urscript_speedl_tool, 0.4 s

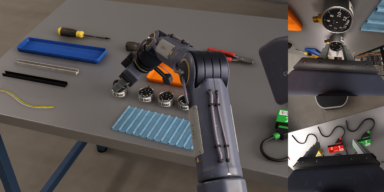R 439 699 821, 0 100 0, -85 0 53, 110. L -150 850 1214, -61 73 30, -44 0 -90, 44. Camera 892, -5 60 80, 100 9 0

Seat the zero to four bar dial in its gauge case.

speedl(in_tool([0.000, 0.000, 0.000, 0.00, 0.00, 0.00]), a=5) # right
rq_move(0) # right
speedl(in_tool([0.002, 0.001, -0.001, 0.00, 0.00, 0.00]), a=5) # left
rq_move(118) # left
